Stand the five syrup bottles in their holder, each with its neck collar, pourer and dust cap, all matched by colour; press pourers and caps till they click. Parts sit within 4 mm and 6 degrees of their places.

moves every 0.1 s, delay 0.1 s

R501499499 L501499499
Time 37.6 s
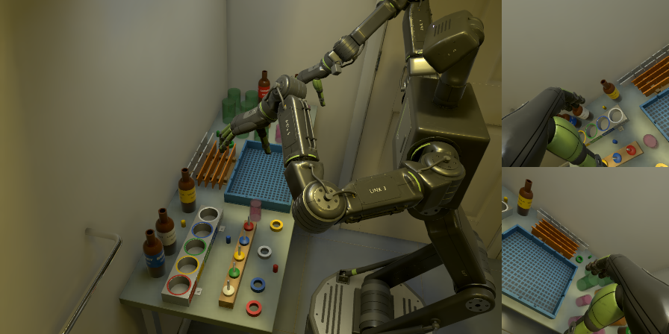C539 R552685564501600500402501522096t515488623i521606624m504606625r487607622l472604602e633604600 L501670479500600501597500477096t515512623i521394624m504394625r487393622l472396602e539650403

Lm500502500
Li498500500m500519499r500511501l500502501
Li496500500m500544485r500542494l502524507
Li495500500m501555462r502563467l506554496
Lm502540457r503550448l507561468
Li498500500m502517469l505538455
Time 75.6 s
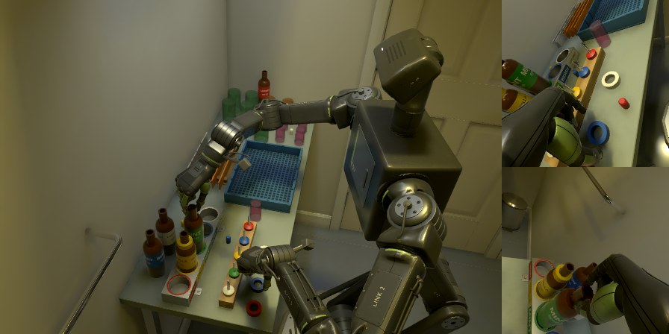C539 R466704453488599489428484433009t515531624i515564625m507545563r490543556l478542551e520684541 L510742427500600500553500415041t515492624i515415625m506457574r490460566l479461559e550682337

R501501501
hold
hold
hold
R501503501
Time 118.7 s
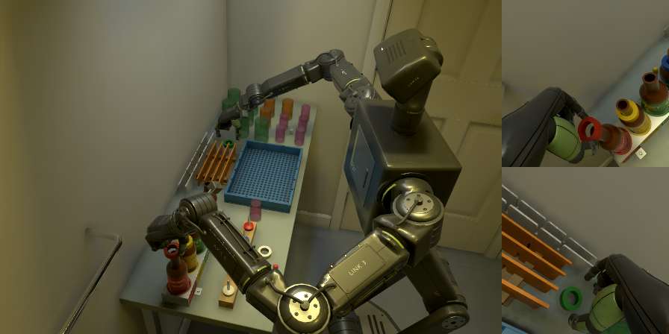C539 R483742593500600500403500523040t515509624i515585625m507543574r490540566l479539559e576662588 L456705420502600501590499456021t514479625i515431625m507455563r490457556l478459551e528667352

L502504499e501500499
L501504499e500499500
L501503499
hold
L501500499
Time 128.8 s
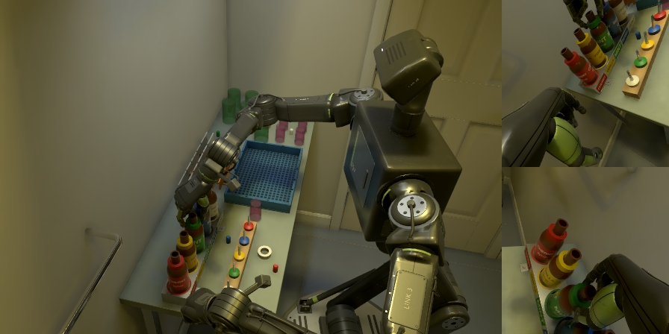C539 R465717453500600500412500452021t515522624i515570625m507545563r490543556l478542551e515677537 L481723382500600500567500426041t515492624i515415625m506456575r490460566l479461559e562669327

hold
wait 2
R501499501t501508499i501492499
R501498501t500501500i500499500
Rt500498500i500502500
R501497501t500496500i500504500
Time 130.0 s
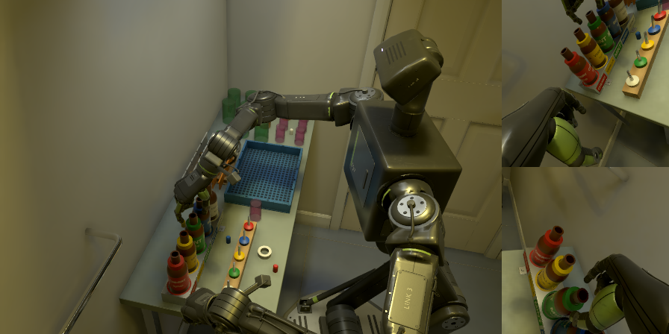C539 R466708453500600500412499452034t515513624i515580625m507543569r490540560l478540555e514672537 L481723382500600500567500426041t515492624i515415625m506456575r490460566l479461559e562669327

R536495491500488499500r500500502
R542510490500486500500r500500502l500500502
R542521491500486500500r500500502
R538529493500486499500r500500502l500500501
R535533494500486499500l500500502
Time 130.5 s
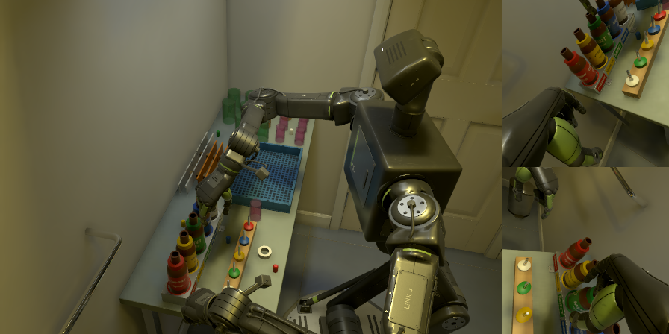C539 R486709448500600500426500433034t515513624i515580625m507543574r490540564l479539558e516675540 L481723382500600500567500426041t515492624i515415625m506456575r490460566l479461559e562669327

R529534496500488500500r500500501
R522533498500491500500
R514526499500494500500e508519502
R507517500e506514501
R503508501500499500500e502505500
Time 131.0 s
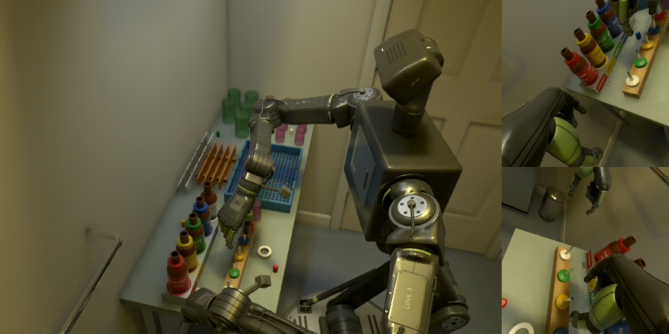C539 R498725446500600501439501421034t515513624i515580625m507543574r490540566l478539560e519683541 L481723382500600500567500426041t515492624i515415625m506456575r490460566l479461559e562669327

R501502501
hold
hold
R501505501499500500500t500505500i500495500
R500512501499500501500
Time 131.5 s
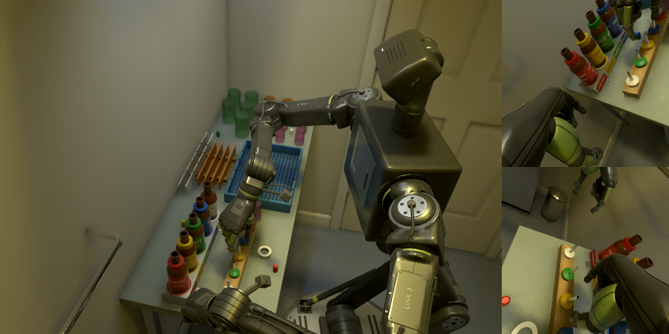C539 R498728446500600500440500420034t515513624i515580625m507543574r490540566l478539560e520685541 L481723382500600500567500426041t515492624i515415625m506456575r490460566l479461559e562669327

R500516502499500501500t500505500i500495500
R501518501t500504500i500495500
R502515501t500504500i500495500
R502511501t500504500i500495500
R501505501t500504500i500495500
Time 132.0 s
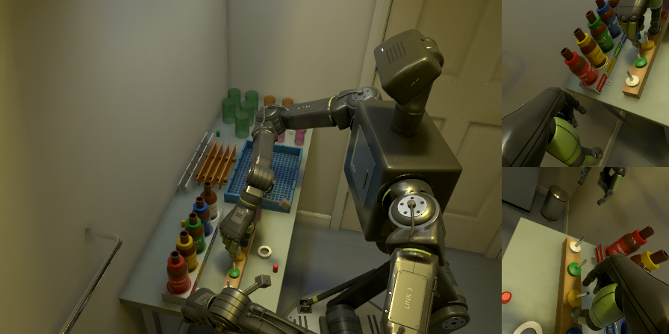C539 R498737446500600499440499420023t515520625i515572625m507543574r490540566l478539560e522689541 L481723382500600500567500426041t515492624i515415625m506456575r490460566l479461559e562669327

Rt500504500i500495500
Rt500505500i500495500
Rt500505500i500495500m499500501
Rt500505500i500495500
Rt500505500i501495500
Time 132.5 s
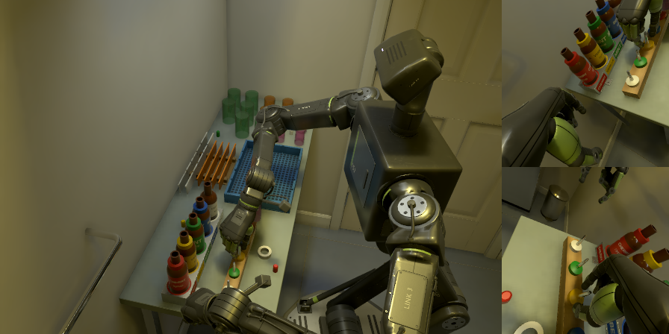C539 R498738446500600499440499420012t515527625i515564625m506543574r490540566l478539560e523690542 L481723382500600500567500426041t515492624i515415625m506456575r490460566l479461559e562669327

Rt500505500i501495500
Rt500505500i501495500
Rt500505500i500495500
Rt500505500i500495500
Rt499505500i500495500
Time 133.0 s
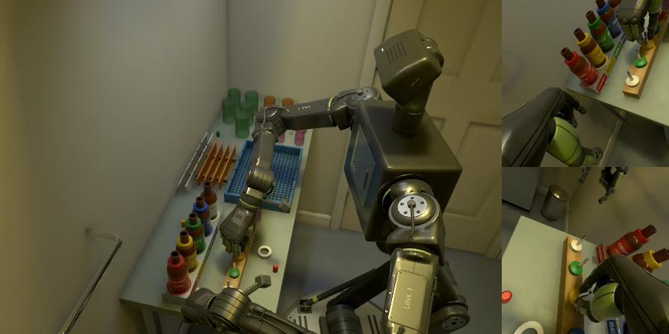C539 R498738446500600499440499420000t515535625i516556626m506543574r490540566l478539560e523690542 L481723382500600500567500426041t515492624i515415625m506456575r490460566l479461559e562669327

Rt500505500i501494500
Rt500504498i501496498
Rt501508497i502492497m501500498r500501498l501501498
Rt501512495i502488495m501500497r500500497
Ri501489496m500500497l501500497
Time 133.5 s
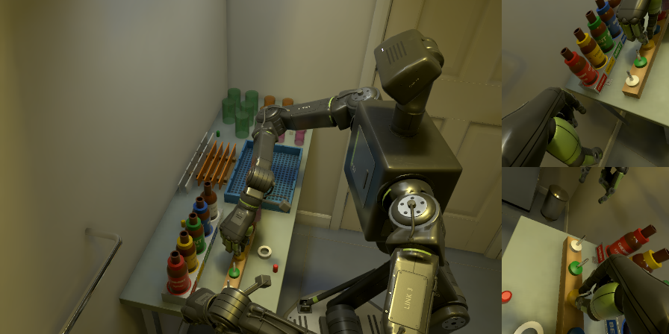C539 R498738446500600499440499420000t515536624i517554626m506543573r490540564l479539559e523690542 L481723382500600500567500426041t515492624i515415625m506456575r490460566l479461559e562669327

R501497501t501512496i501488495m500500497r500500497l501500497
R501486500m500500497r500500497
R499472500m500500497r500500497l500500498
R495459499500501500500m500500497r500500497l500500498
R490451499
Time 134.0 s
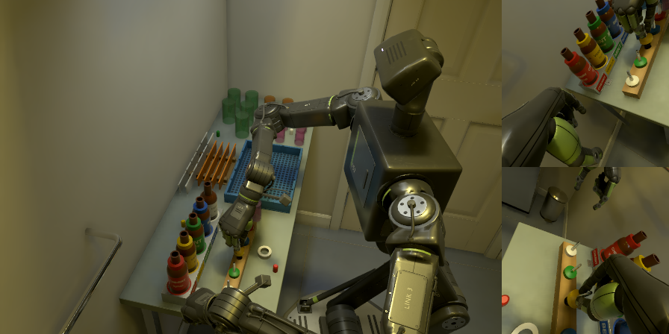C539 R497727445499600499439499421000t515537624i516554625m506544568r491540560l479539555e520684541 L481723382500600500567500426041t515492624i515415625m506456575r490460566l479461559e562669327

R484448497500502500500t502512497m500500497r499501498l500501498
R478449496500503500500
R473453496500504500500i502489496m500500497r500501498l500501498
R468457495500505500500
R463462493500505500500
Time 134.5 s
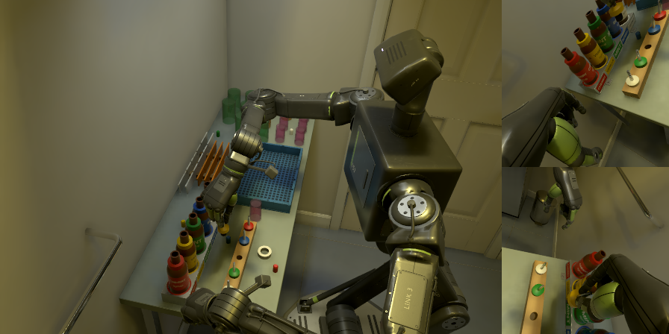C539 R483701443500600500434499425000t515537625i516554626m506544564r490541557l479541552e513669535 L481723382500600500567500426041t515492624i515415625m506456575r490460566l479461559e562669327

R458469491500506500500m500501498r499502499l500501499
R456482490500507500500
R457493491500507500500
R468501493500506501500
R480505496500504501500 L501498502
